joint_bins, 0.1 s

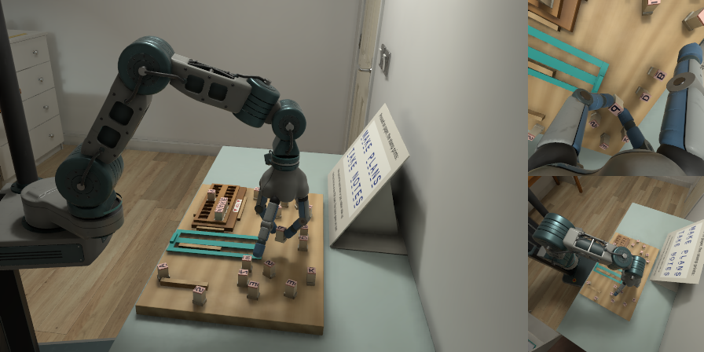R joints 41 -37 23 95 0 62 28, 590 -142 94, 0 0 -100, 84 -54 0, 17, tips 0 -18 157, 121 0 141, 0 17 157, -120 0 142. Torso joints 540. Base. Camera 427 -978 635, 13 89 -43, 99 -12 3

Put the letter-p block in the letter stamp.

129 123 123 130 128 130 109 21 128 128 128 128 128 128 128 128 128 127 128 126 128 128 128 128
